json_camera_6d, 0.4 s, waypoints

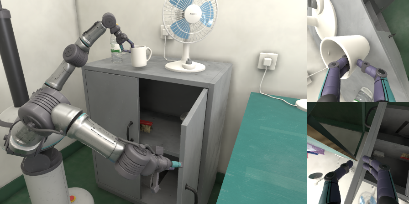R 62 177 590, 63 28 72, -77 18 61, 16, tips 0 -14 96, 8 13 97, -8 13 97. L -112 -248 1035, 50 68 53, -76 64 -12, 0, tips 0 2 92, 8 -8 96, -8 -7 95. Camera 677, 0 -92 -38
{"right": {"position": [0.062, 0.177, 0.590], "rotation": [-0.036, 0.943, -0.330, -0.774, 0.183, 0.606], "gripper": 0.016, "thumb": [0.000, -0.014, 0.096], "index": [0.008, 0.013, 0.097], "middle": [-0.008, 0.013, 0.097]}, "left": {"position": [-0.112, -0.248, 1.035], "rotation": [0.421, 0.345, -0.839, -0.757, 0.643, -0.116], "gripper": 0.000, "thumb": [0.000, 0.002, 0.092], "index": [0.008, -0.008, 0.096], "middle": [-0.008, -0.007, 0.095]}}

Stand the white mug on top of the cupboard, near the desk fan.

{"right": {"position": [0.062, 0.177, 0.590], "rotation": [-0.035, 0.943, -0.330, -0.774, 0.183, 0.606], "gripper": 0.016, "thumb": [0.000, -0.014, 0.096], "index": [0.008, 0.014, 0.097], "middle": [-0.008, 0.014, 0.097]}, "left": {"position": [-0.105, -0.245, 1.054], "rotation": [0.421, 0.349, -0.837, -0.752, 0.650, -0.107], "gripper": 0.000, "thumb": [0.000, -0.015, 0.081], "index": [0.008, 0.018, 0.075], "middle": [-0.008, 0.016, 0.078]}}
